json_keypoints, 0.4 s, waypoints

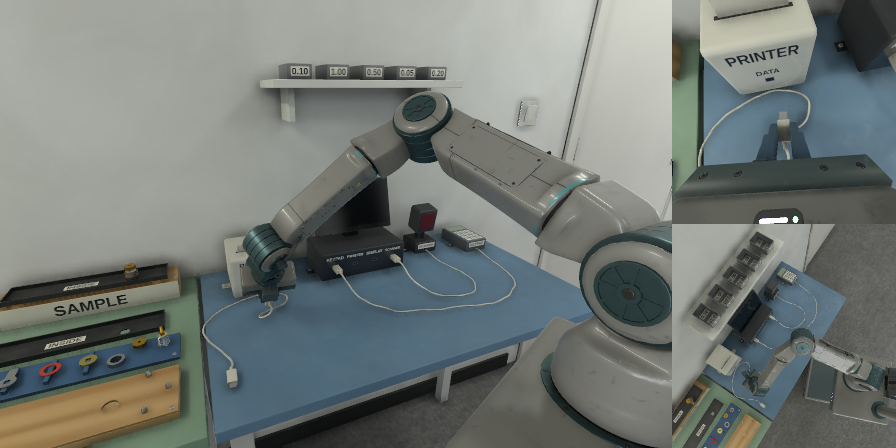R 681 105 47, 51 -27 -82, -47 -88 1, 17. Camera 52 475 503, 68 -63 -36, -68 -73 0
{"arm": {"points": [620.5, 138.1, 145.8, 689.7, 121.6, 47.4, 672.7, 89.3, 47.6]}}

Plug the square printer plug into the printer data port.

{"arm": {"points": [647.6, 126.6, 145.4, 715.6, 111.3, 47.1, 708.4, 92.7, 47.1]}}
